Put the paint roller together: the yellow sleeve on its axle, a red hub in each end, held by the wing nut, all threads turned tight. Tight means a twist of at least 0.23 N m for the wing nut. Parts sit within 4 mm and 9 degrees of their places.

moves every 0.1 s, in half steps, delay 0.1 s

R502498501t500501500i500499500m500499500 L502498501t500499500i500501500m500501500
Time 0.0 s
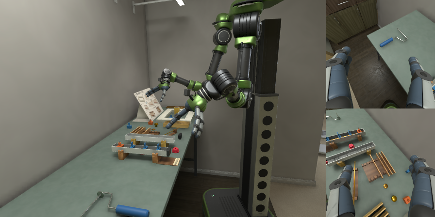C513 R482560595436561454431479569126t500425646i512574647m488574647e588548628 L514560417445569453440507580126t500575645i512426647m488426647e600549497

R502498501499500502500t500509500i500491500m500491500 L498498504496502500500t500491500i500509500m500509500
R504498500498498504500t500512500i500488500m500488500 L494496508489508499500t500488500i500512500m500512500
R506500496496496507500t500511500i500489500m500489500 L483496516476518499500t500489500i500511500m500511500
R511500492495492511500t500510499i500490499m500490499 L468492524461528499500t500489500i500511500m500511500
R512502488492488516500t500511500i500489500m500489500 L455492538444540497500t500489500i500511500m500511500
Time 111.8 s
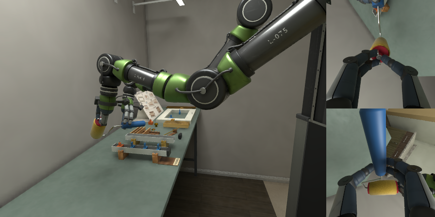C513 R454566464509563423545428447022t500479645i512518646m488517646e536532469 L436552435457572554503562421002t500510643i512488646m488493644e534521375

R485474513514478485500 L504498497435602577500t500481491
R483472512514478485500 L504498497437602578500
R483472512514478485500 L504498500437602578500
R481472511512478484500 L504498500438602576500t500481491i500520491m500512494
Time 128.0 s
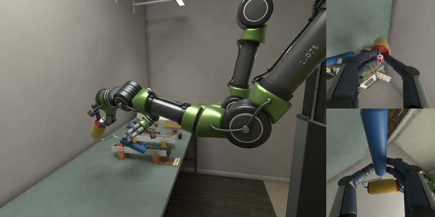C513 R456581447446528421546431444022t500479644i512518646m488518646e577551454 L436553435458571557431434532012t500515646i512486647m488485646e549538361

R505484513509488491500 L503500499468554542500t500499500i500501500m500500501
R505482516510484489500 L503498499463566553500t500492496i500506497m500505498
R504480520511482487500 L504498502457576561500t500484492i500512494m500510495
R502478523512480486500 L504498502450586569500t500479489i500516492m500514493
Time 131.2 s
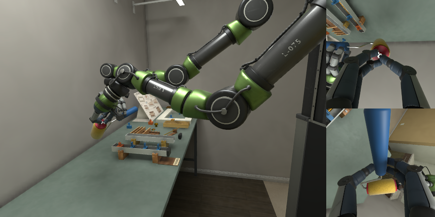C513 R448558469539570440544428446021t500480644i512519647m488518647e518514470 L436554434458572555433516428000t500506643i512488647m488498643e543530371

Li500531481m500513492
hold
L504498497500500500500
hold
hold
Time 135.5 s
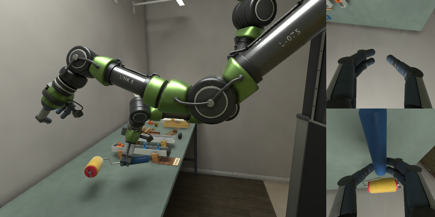C513 R458601429466593489506490401021t500479644i512518646m488518646e561547442 L409539400449563558447530420026t500522645i512479646m488480646e527521359

R505578498514520516500 L485492477503496499500
R505554498510514512500 L492494485
R504528497 L497494492
L500496496
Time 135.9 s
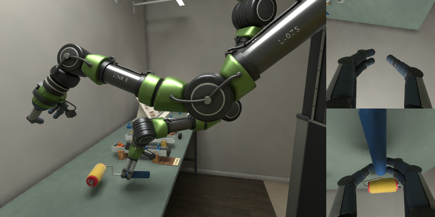C513 R458612429459591499497497400021t500479644i512518646m488518646e562547440 L406538397448563558449531420026t500522645i512479646m488480646e525520358

hold
R502498501502500501500
hold
hold
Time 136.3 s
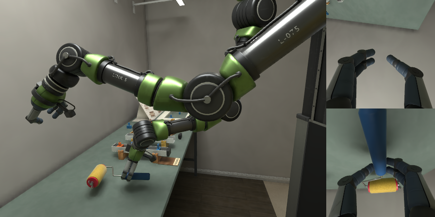C513 R458612429458591500497498400021t500479644i512518646m488518646e561547440 L406538397448563558449531420026t500522645i512479646m488480646e525519358

R503498499
R503502499
R503512499501502503500
R503522499
R503534499503504504500
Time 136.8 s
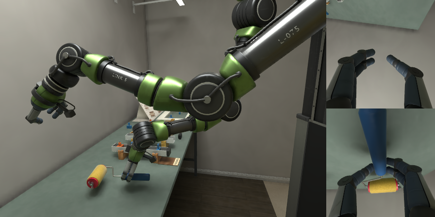C513 R458614429458591500496499400021t500479644i512518646m488518646e561546440 L406538397448563558449531420026t500522645i512479646m488480646e525519358

R501536498503504504500
R503534499
R503528499
R503522499
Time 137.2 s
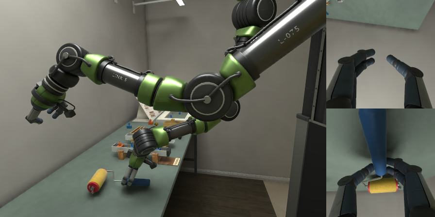C513 R458620429457590502494500400021t500479644i512518646m488518646e559546439 L406538397448563558449531420026t500522645i512479646m488480646e525519358

R503516499
hold
hold
hold
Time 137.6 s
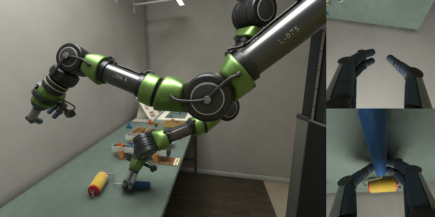C513 R458622429457590502494500400021t500479644i512518646m488518646e559545438 L406538397448563558449531420026t500522645i512479646m488480646e525519358

R502500501
hold
Rt500522492i500480492m500478490
Rt500508498i500493498m500492497
Rt500499500i500501500m500501500
Rt500498500i500502500m500502500
Rt500497500i500503500m500503500
Rt500496500i500504500m500504500
Rt500487500i500514500m500516499
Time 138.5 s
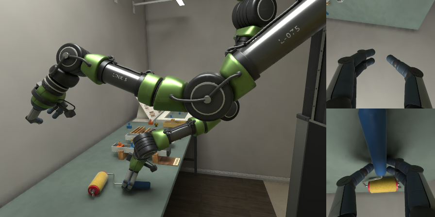C513 R458622429457590502494500400029t500475645i512521646m488521647e559545438 L406538397448563558449531420026t500522645i512479646m488480646e525519358

Rt500487501i500514501m500516500
Rt500491501m500512500
Ri500506500
Rt500499500
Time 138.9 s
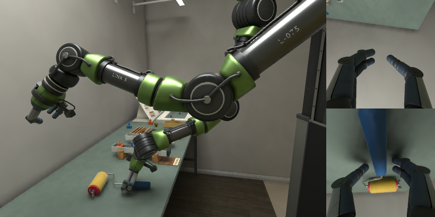C513 R458622429457590502494500400055t500463646i512535647m488536647e559545438 L406538397448563558449531420026t500522645i512479646m488480646e525519358

hold
Ri500501500
R503490499
R503478499
R503460499
R504444500
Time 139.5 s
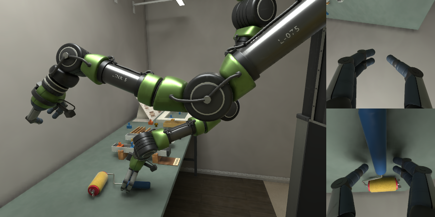C513 R458621429457590502494500400056t500463646i512536646m488536647e559546439 L406538397448563558449531420026t500522645i512479646m488480646e525519358

R507428499
R511414501
R514400498
R518392500
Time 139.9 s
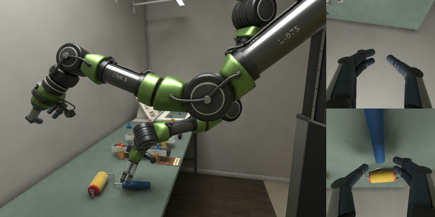C513 R459609429457590502494500400056t500463646i512536646m488536647e563547440 L406538397448563558449531420026t500522645i512479646m488480646e525519358

R521396499
R518408500
R516432499
R512452499
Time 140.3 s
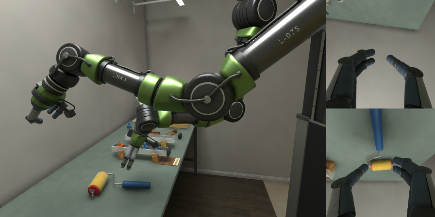C513 R461595429457590502494500400056t500463646i512536646m488536647e565548441 L406538397448563558449531420026t500522645i512479646m488480646e525519358

R507472499
hold
hold
hold
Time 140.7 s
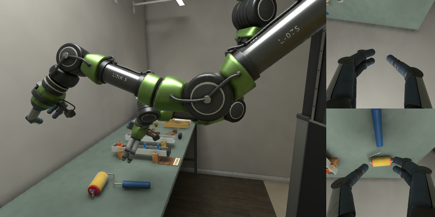C513 R462589429457590502494500400056t500463646i512536646m488536647e566548441 L406538397448563558449531420026t500522645i512479646m488480646e525519358

hold
hold
hold
R502500501
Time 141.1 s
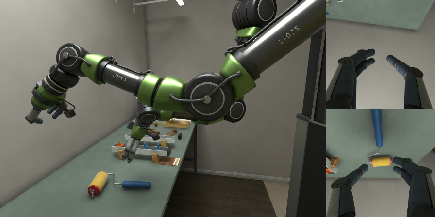C513 R462588429457590502494500400056t500463646i512536646m488536647e566548441 L406538397448563558449531420026t500522645i512479646m488480646e525519358

hold
hold
hold
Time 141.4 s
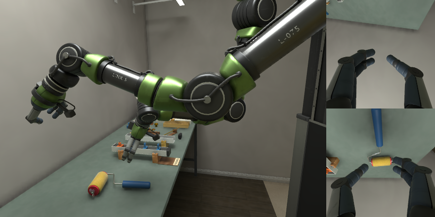C513 R462589429457590502494500400056t500463646i512536646m488536647e566548441 L406538397448563558449531420026t500522645i512479646m488480646e525519358

hold
hold
hold
hold
R502498501
hold
hold
hold
hold
R503498499
done
